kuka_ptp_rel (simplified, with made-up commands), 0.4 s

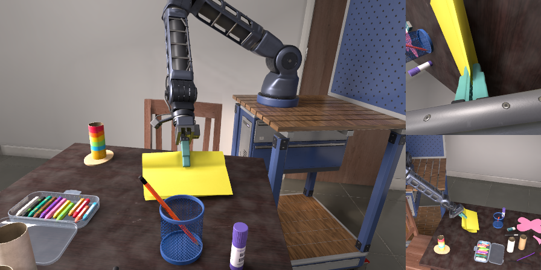R joints 3 60 51 112 -73 5 -85, 666 448 56, 1 66 -75, -2 -75 -66, 2. Camera 760 1106 390, -19 -92 -35, -98 19 4

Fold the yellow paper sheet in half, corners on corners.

PTP_REL {A1 -4.20, A2 1.22, A3 0.53, A4 -4.28, A5 4.44, A6 17.27, A7 -2.21}
GRIP(4.2)
